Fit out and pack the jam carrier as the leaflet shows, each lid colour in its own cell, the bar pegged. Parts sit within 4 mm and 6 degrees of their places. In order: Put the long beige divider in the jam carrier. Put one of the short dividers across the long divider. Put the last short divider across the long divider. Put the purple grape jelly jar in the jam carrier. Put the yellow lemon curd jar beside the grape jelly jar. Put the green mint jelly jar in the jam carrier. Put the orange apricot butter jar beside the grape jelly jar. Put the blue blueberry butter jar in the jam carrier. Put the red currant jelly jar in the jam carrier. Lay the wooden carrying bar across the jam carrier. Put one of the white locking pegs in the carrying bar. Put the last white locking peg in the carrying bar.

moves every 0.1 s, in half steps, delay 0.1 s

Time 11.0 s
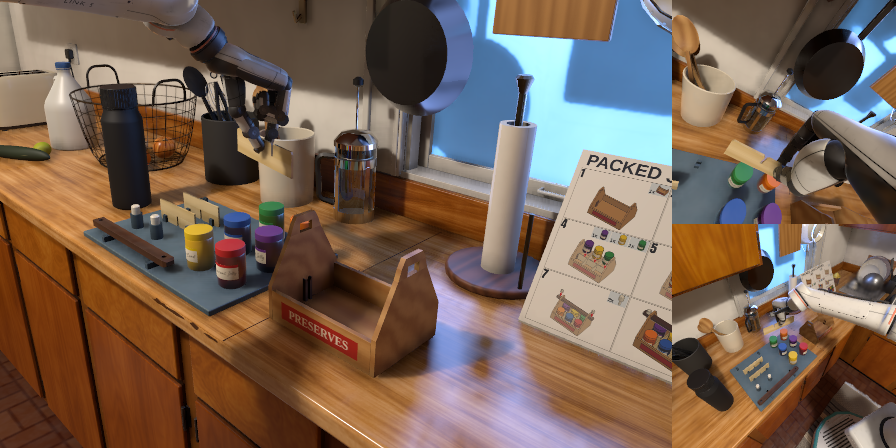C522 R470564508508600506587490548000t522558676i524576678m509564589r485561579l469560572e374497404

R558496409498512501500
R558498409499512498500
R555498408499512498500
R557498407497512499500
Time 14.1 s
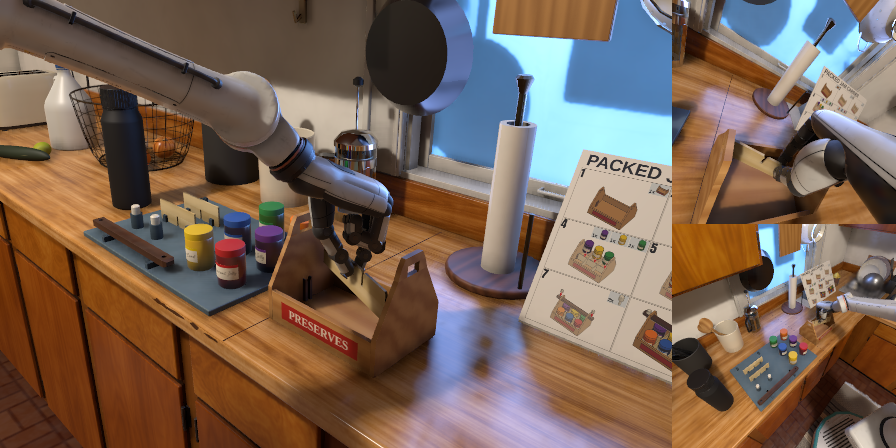C522 R510594446509600503593491535000t522558676i524576678m509564589r485561579l469560572e386497388

R498502496501470497500
R498504496502468499500
R500502496502470499500
R499502498502474499500
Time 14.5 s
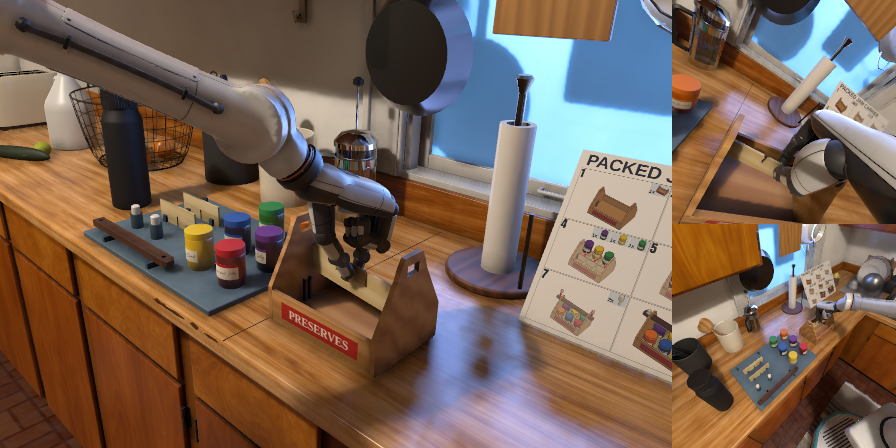C522 R510595446509599505583490555000t522558676i524576678m509564589r485561579l469560572e388497386

R500498500502480499500
hold
hold
R497500497
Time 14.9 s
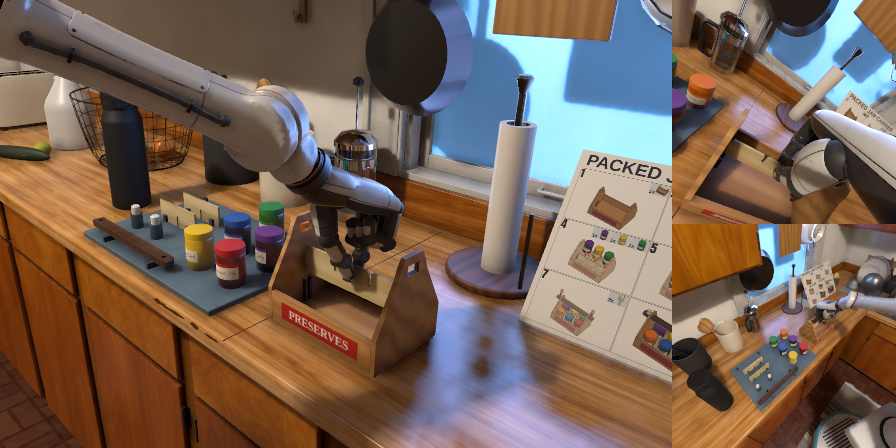C522 R510595446509599506576489564000t522558676i524576678m509564589r485561579l469560572e390498385

hold
hold
R500502500
R500506500502500499500
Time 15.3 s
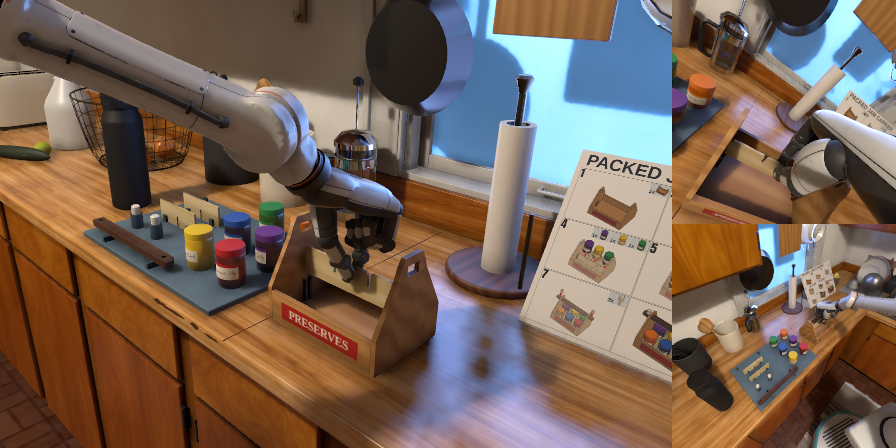C522 R510596446509599507576489564000t522558676i524576678m509564589r485561579l469560572e390498385

R498514501
R497520499
R499528498
R499532498
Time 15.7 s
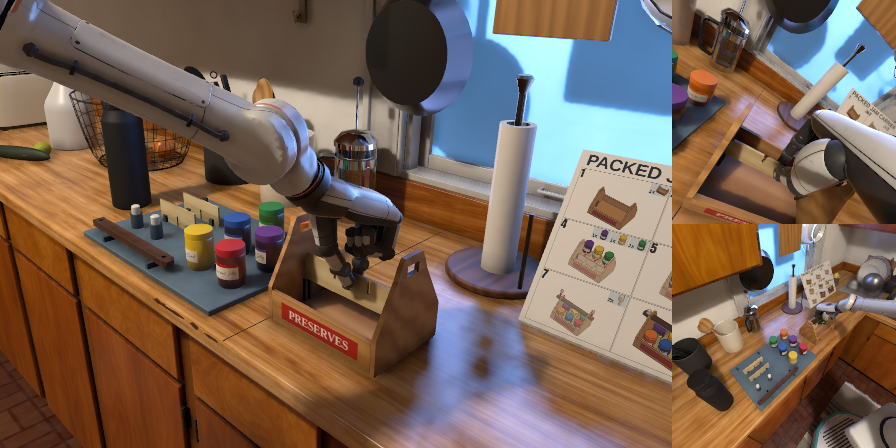C522 R510600446509599507576488564000t522558676i524576678m509564589r485561579l469560572e391499386

R499534498
R497534499
R497528499
R499518498
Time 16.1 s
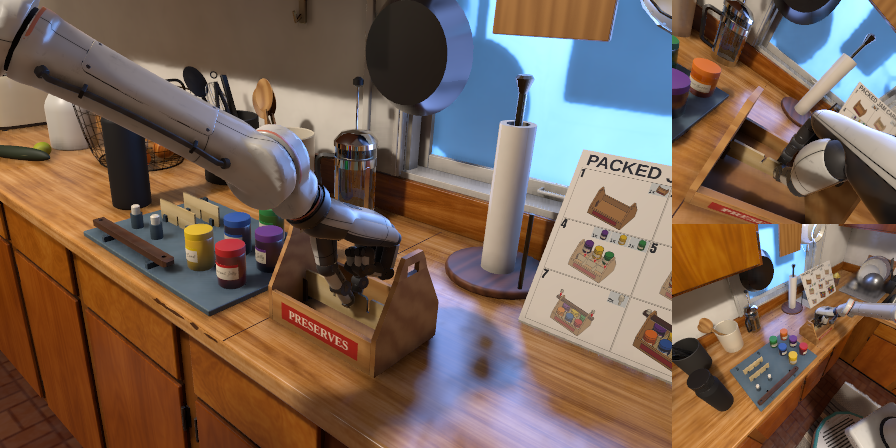C522 R510608446509599507576488564000t522558676i524576678m509564589r485561579l469560572e394501387

R499508498
Rt507535484i507464481
R497500499
hold
Rt505527489i505472487
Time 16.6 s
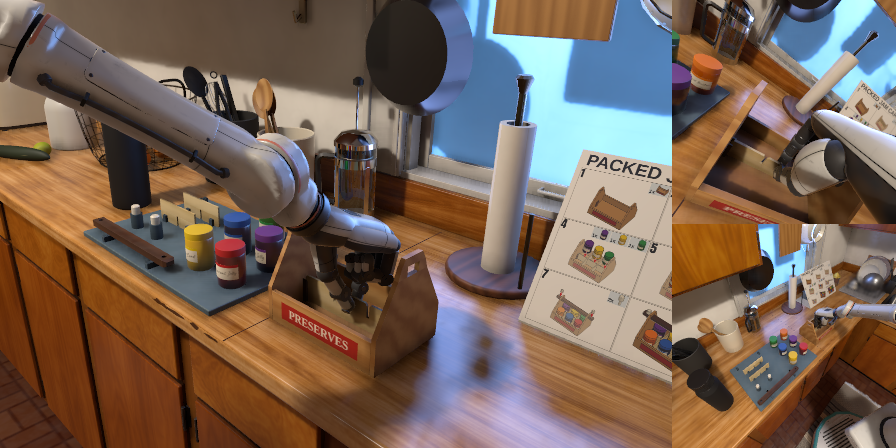C522 R510609446510599507576488564000t522558676i524576678m509564589r485561579l469560572e395501387

Rt502509497i502490497
R499498498t500499500i500501500
Rt500499500i499501500
Rt500499500i499502500
Rt500498500
R497494499t500495500i499504500m500499502r500499502l500499502
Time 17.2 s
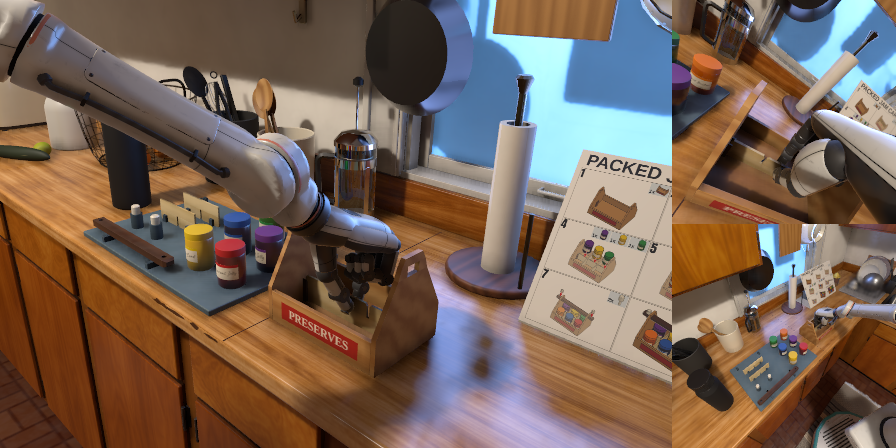C522 R510609446509599507576488564000t522555676i523578678m509564589r485561579l469560572e395501387

R497472499t500494500i499505499m500501505r500500505
R498444501i499505500m500498509r500497508l501497507
R496416502i500503500m500499505r500499504l502496506
R492404506m499498509r501496506l501498507
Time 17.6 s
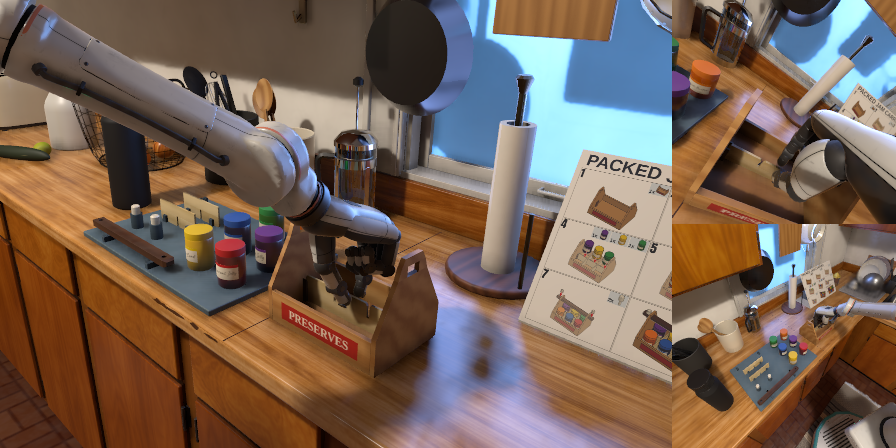C522 R510603446510599508576488564002t522550676i523583678m509564595r485560584l469558575e393500386

R483400516m499500508r500498506l501499505
R475400527r500499506l500501504
R464410542499498503500m500500503r500500503l501500503
R454422555r500500502
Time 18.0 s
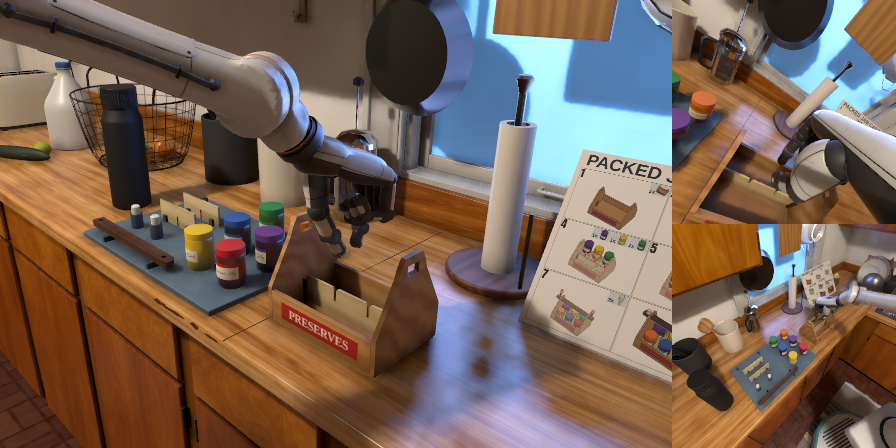C522 R507583450510599508576487564003t522549676i523584678m509562605r486557592l469555583e385496385

R444444566r500500501
R438458571
R434474578
R433486580
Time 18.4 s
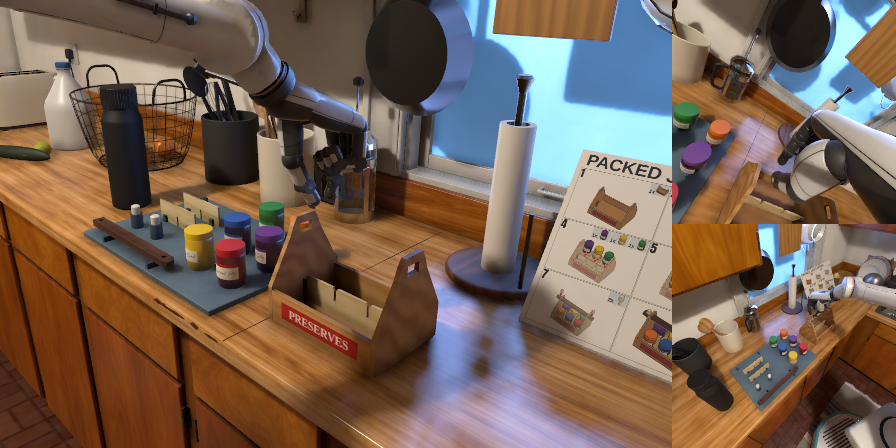C522 R496570464509599507576488564002t522549676i523584678m509562606r486557594l470555585e378493386

R431494581
R432496578
R433498580501498502500
R435498579
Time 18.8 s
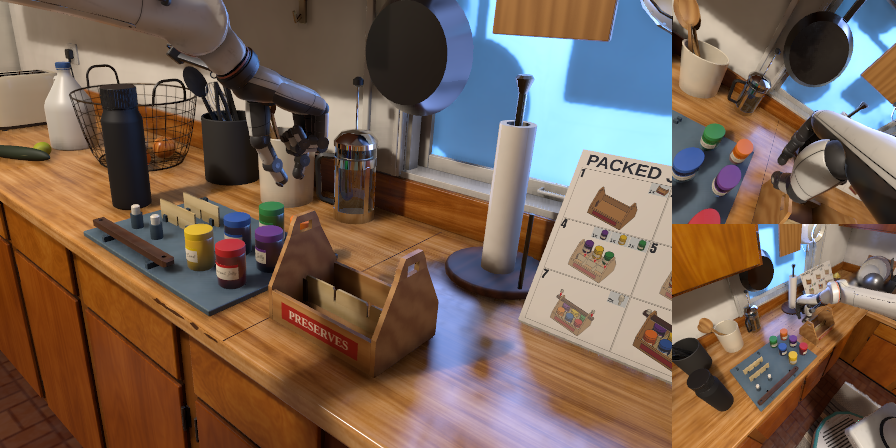C522 R482568482509599507576489564002t522549676i523584678m509562606r486557594l470555585e373492389

R433498580
R432498578
R432498578
R430498579501498502500
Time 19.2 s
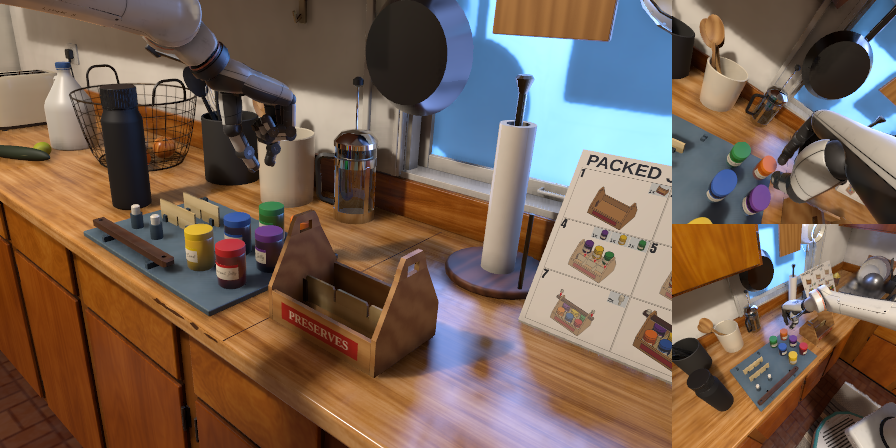C522 R468568500508599507575489565002t522549676i523584678m509562606r486557594l470555585e371493394

R432498578
R434498578
R434502578
R434508578501500502500
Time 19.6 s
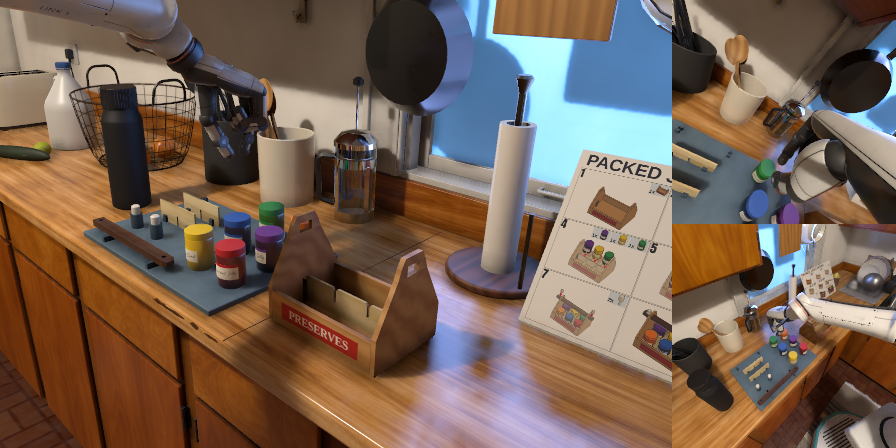C522 R453568518508599506575490565002t522549676i523584678m509562606r486557594l470555585e370495402

R437522574
R441538570
R449560558503498501500
R459574546
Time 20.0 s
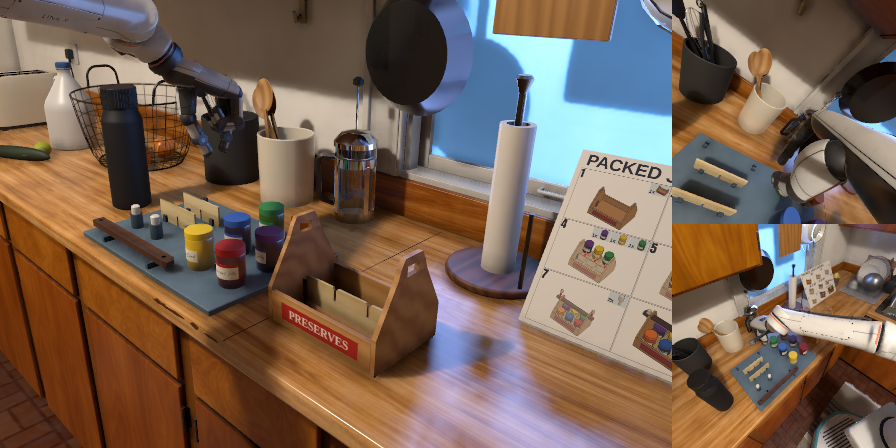C522 R439574535507600506575491565002t522549676i523584678m509562606r486557594l470555585e369500412

R474586529
R483586516
R493570505
R497546499
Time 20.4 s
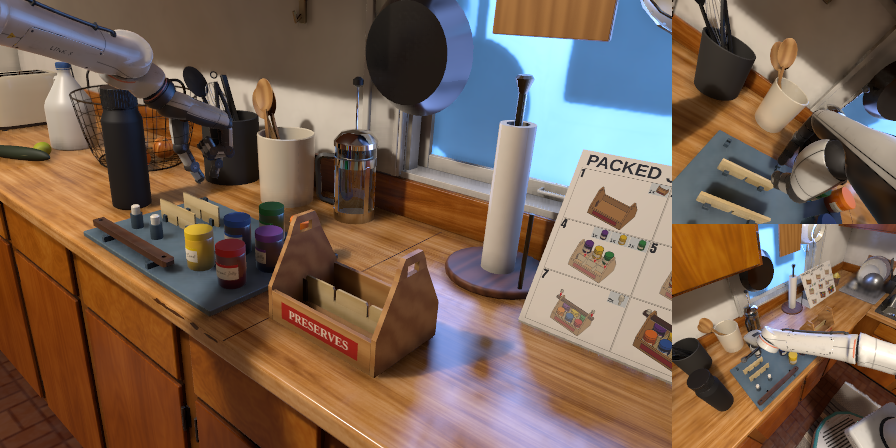C522 R433591543507600506575491565002t522549676i523584678m509562606r486557594l470555585e369504420

R498520496
hold
R500498496500500500500
hold
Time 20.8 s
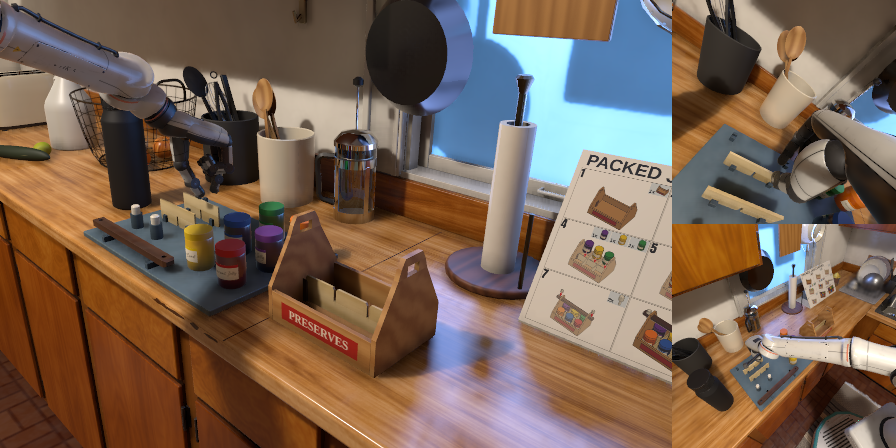C522 R432598543507600507575491566002t522549676i523584678m509562606r486557594l470555585e370506421

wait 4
R500496496
hold
hold
hold
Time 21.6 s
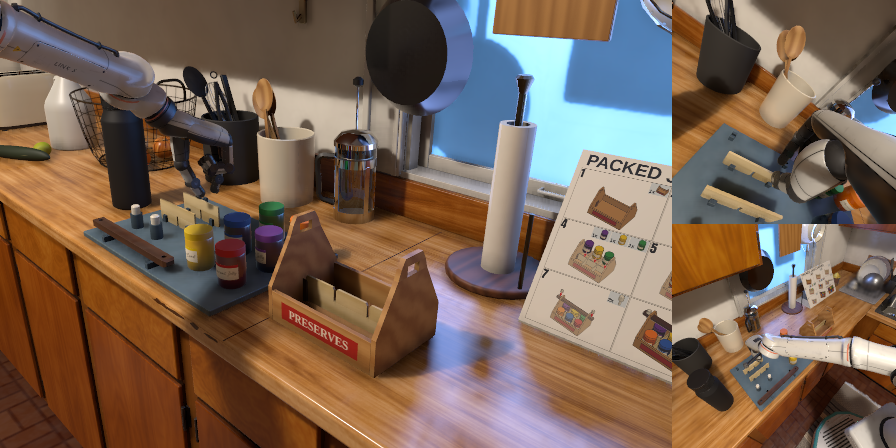C522 R433598543507600507575491566002t522549676i523584678m509562606r486557594l470555585e370505421

R499518498
R499540498
R499546498
R498534496
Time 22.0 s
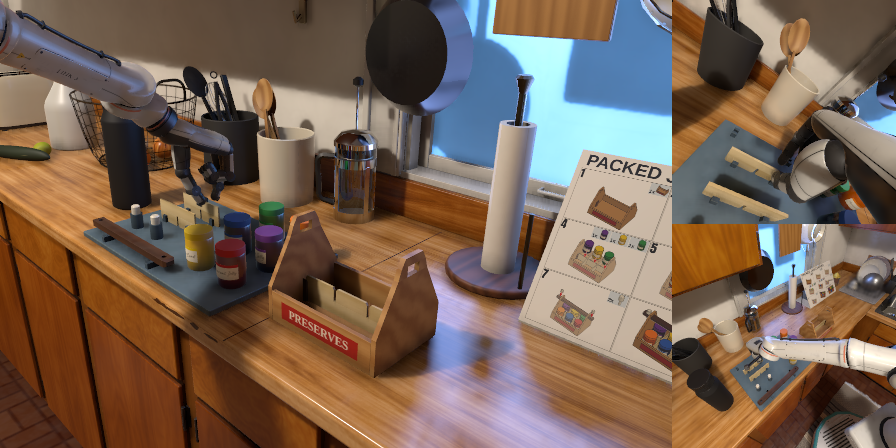C522 R433604543506600506575491566002t522549676i523584678m509562606r486557594l470555585e370507423

R498518496
hold
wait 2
R499498498t500503500i500497500
R499500498
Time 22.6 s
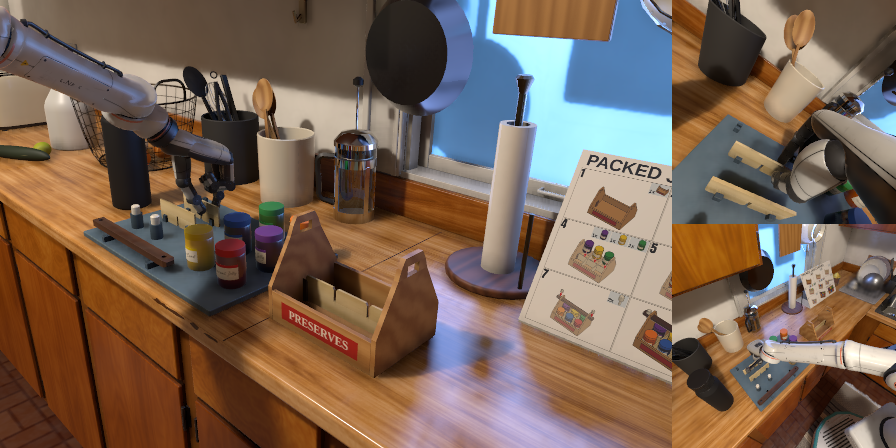C522 R433608543507600507575491566002t522549676i523584678m509562606r486557594l470555585e371508424

Rt500503500i500496500
Rt499503500i500496500
Ri500496500
Rt499503500i500496500
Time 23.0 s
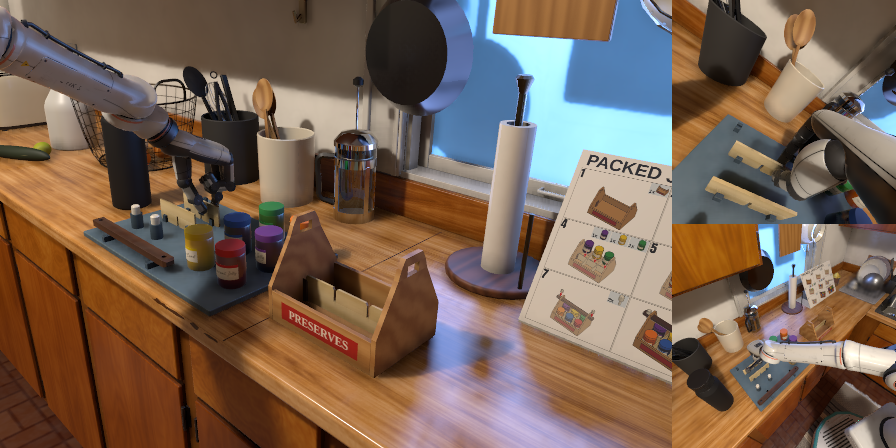C522 R433608543507600507575491566000t522553676i523580678m509562606r486557594l470555585e371508424

Rt500503500i500496500
R498492496t500503500
R498470496t501512496i502487495m500500498r500500498l500500498
R500442496t503526490i505474488m500499495r500500496l501500496
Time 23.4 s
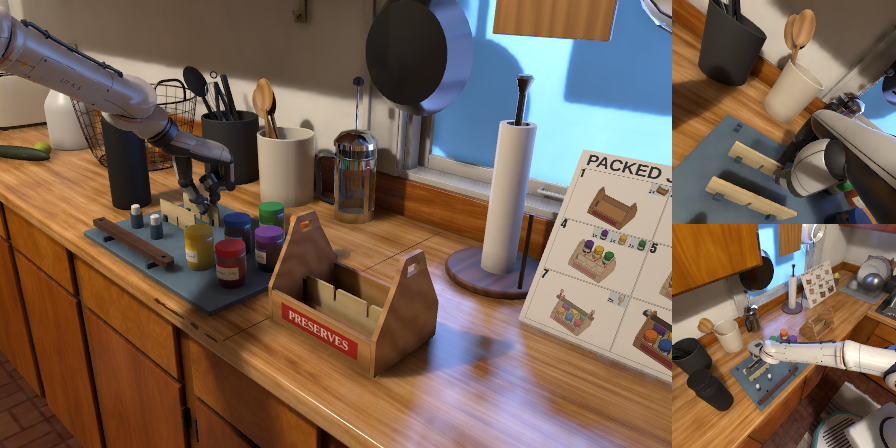C522 R433608543507600507575491566000t521554677i523577679m509562606r486557594l470555585e371508424

R503412492500502500500t505537483i507464481r500500496
R507396486500506500500m500500495r500500496l501501496
R514390476500510500500t505536483i507464481m500500495r500500496l501501496
R521396464500514500500r500501496
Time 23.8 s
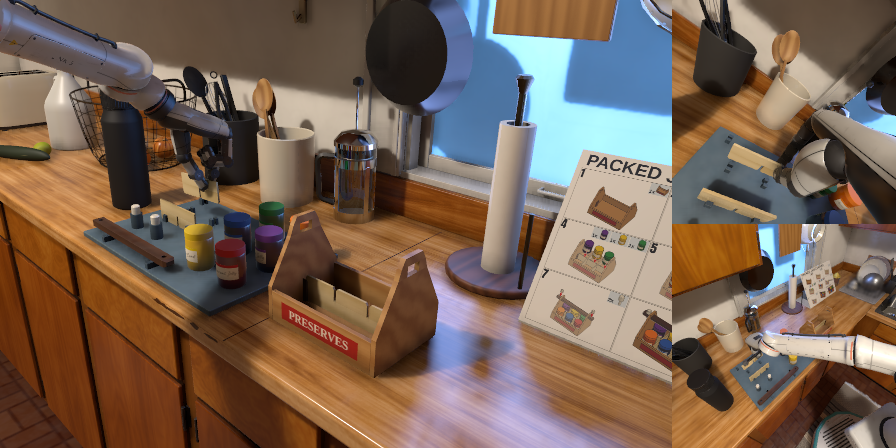C522 R434591542507600507576490564000t521557676i524575678m509561600r486557589l470556581e369504419

R533406450500522500500m500500496r500501496l500501497
R541420436498530501500m500500496r500501496l500501497
R548438426498534501500
R555454421498536501500m500500496r499501496l500501497
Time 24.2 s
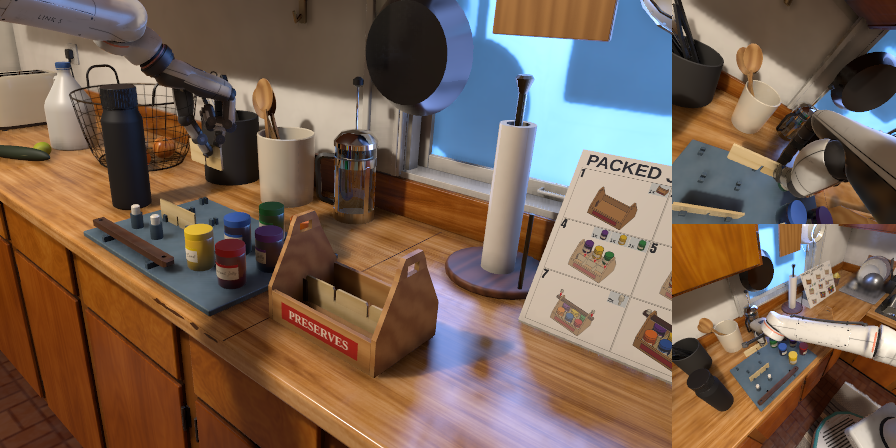C522 R440571532508599506585490551000t521557676i524575678m509561595r486558584l470557576e368499412

R556472418498538501500
R556484418497538499500m500501497r499502498l500501498
R555492417497540499500
R556496418497540499500m500502498r500502499l500501499
